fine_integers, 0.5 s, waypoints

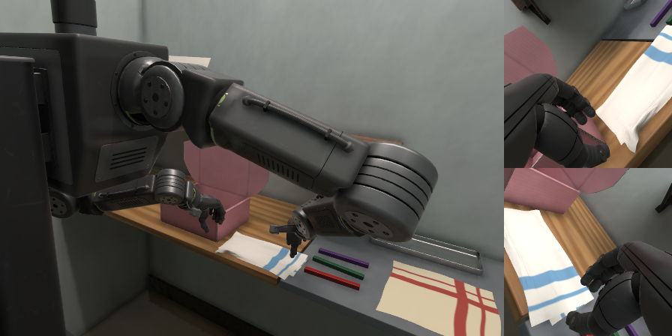R 404 -289 96, 18 11 -98, 84 49 21, 32, tips 13 17 104, 17 62 105, 3 62 105, -10 62 102, -24 63 92. L 375 -59 101, 26 0 -97, -94 22 -26, 33, tips 13 -17 104, 18 -62 105, 3 -62 105, -11 -62 102, -23 -64 92. Base. Camera -299 -541 528, 84 46 -29, 50 -86 7
40409,-28939,9610,15085,26272,2819,3247,1304,1708,10396,1744,6203,10512,334,6228,10495,-1037,6193,10207,-2357,6344,9163,37547,-5868,10121,-18299,22820,-2430,3271,1275,-1666,10401,1768,-6215,10498,326,-6180,10511,-1066,-6178,10242,-2319,-6353,9181,0,0,0

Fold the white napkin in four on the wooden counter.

44428,-27135,7127,6863,30342,1770,3698,1304,1414,10396,1744,6399,10512,334,6421,10494,-1037,6482,10206,-2261,6634,9163,37551,-5868,10126,-18299,22819,-2433,3259,1262,-1609,10400,1735,-6252,10514,323,-6174,10514,-1078,-6256,10277,-2387,-6341,9159,-7,-7,0
